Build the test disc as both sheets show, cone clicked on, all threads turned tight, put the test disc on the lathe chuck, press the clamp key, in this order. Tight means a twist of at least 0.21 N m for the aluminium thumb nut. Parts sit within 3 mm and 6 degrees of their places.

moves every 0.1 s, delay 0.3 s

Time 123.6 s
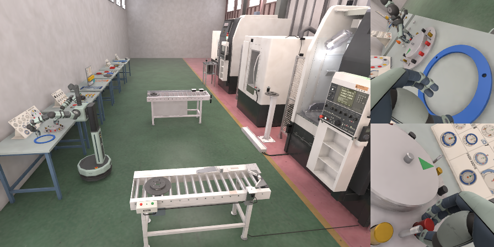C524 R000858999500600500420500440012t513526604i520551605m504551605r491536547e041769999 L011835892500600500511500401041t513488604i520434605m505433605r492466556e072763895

hold
R500500501t501515495i498491497m500494497
Rt500505499i499497499m500498499
Rt500499500i500501500m500501500
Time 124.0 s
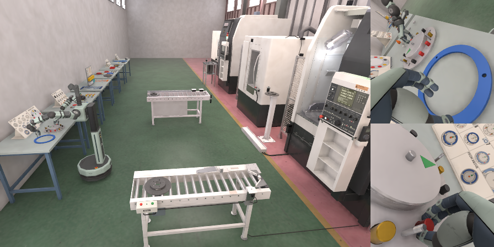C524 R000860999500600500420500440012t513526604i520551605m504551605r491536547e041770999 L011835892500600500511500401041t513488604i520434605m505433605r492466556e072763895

hold
Ri500501500m500501500
R501499501t500500499i500501500m500501500
R501495500t500498500i500503500m500503500
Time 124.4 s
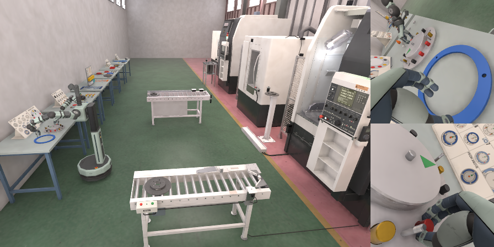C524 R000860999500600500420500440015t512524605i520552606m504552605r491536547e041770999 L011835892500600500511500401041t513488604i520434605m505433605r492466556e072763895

R502489500t500494500i500508500m500507500r500499502
R502480501t500494500r500499504
R500472502t500496500i500504500m501505500r500499504
R496465507500506500500t500499500r500499505
